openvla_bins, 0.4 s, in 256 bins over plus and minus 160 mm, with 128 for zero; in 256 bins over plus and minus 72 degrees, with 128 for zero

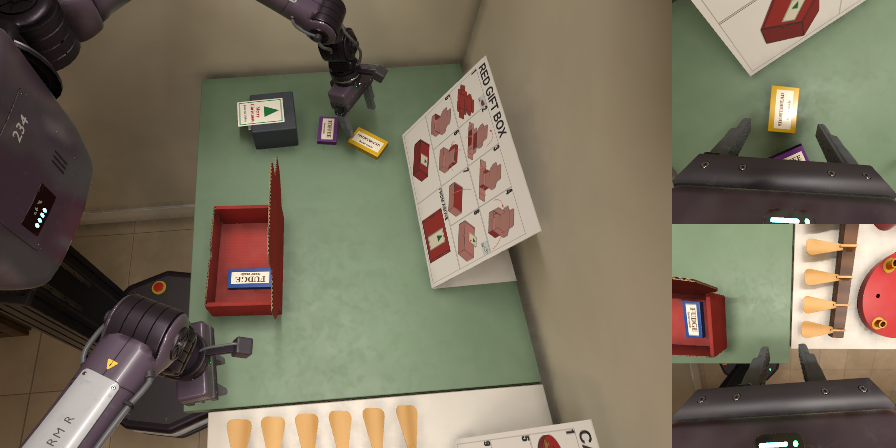R -196 253 829, 13 47 87, 18 85 -49, 40. L 58 -257 1208, 26 58 77, -54 75 -38, 90. Base. Camera 1055, 0 -45 -89

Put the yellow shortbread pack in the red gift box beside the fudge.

128 128 128 128 128 128 92 133 138 143 128 129 127 209 128 128 128
